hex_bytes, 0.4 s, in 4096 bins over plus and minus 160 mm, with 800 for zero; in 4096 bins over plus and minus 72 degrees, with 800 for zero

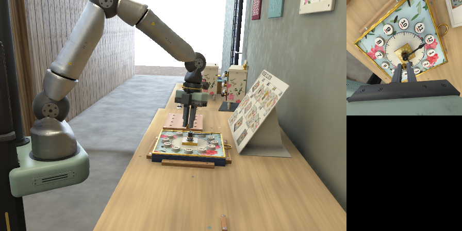R 64 347 1096, -8 99 -12, 84 0 -54, 13. Base. Camera 453, 1 28 96, 100 -3 0

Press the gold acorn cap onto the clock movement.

87E822835800800800FFF800800800
